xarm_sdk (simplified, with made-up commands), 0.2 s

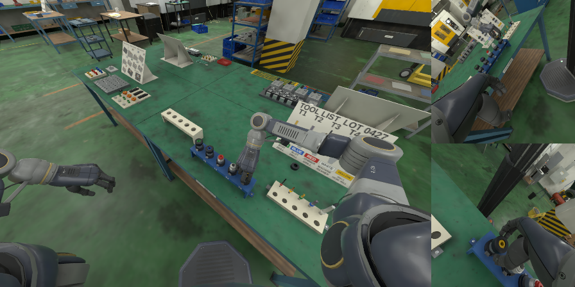R 398 -173 144, 0 0 -100, -87 50 0, 45, tips 15 16 124, 24 77 126, 6 77 125, -10 40 66, -21 39 60. L 341 373 225, 0 0 -100, -25 97 0, 40, tips 15 -19 124, 24 -74 125, 7 -74 125, -10 -40 66, -21 -39 60. Base. Camera 111 -6 713, 64 -6 -77, -9 -100 0
right.set_servo_cartesian([398.1, -172.7, 143.9, 179.7, 0.0, -120.0])
right.set_gripper_position(403)
right.move_thumb(14.7, 16.4, 124.4)
right.move_index(24.2, 77.2, 125.7)
right.move_middle(6.1, 76.6, 124.9)
right.move_ring(-9.9, 40.3, 65.8)
right.move_little(-20.9, 39.0, 59.8)
left.set_servo_cartesian([340.9, 373.5, 224.8, 180.0, 0.0, -165.5])
left.set_gripper_position(353)
left.move_thumb(14.6, -19.4, 124.0)
left.move_index(23.5, -74.3, 125.4)
left.move_middle(6.6, -74.5, 125.4)
left.move_ring(-9.5, -40.4, 66.4)
left.move_little(-21.0, -38.7, 59.8)
base.move(0.0, 0.0, 0.0)

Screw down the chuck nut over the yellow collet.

right.set_servo_cartesian([397.9, -171.8, 144.2, 179.9, 0.1, -92.6])
right.set_gripper_position(402)
right.move_thumb(14.8, 16.3, 124.4)
right.move_index(24.2, 77.3, 125.7)
right.move_middle(6.1, 76.8, 124.7)
right.move_ring(-10.1, 40.0, 65.4)
right.move_little(-20.6, 39.0, 60.0)
left.set_servo_cartesian([340.6, 373.6, 225.0, 180.0, 0.0, -165.5])
left.set_gripper_position(356)
left.move_thumb(14.7, -19.0, 124.0)
left.move_index(23.6, -73.9, 125.4)
left.move_middle(6.7, -74.4, 125.4)
left.move_ring(-9.6, -40.5, 65.9)
left.move_little(-21.3, -39.1, 59.4)
base.move(0.1, -0.2, 0.0)
